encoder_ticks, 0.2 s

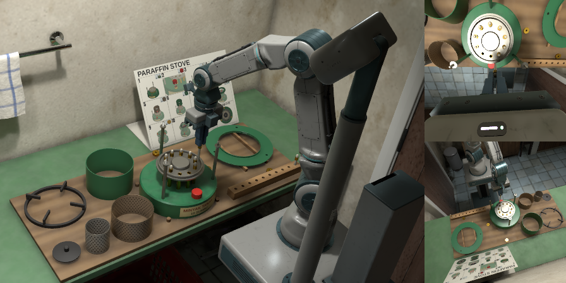R joints -34 11 -20 120 5 50 5, 442 111 271, 0 0 -100, 12 -99 0, 6. Torso joints 575. Base. Camera -630 977 1253, 62 -53 -58, -58 -81 12
1658,2174,1821,3412,2103,2614,2100,6,575,0,0,2048

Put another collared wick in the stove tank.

1640,2232,1845,3361,2124,2607,2131,4,575,0,0,2048
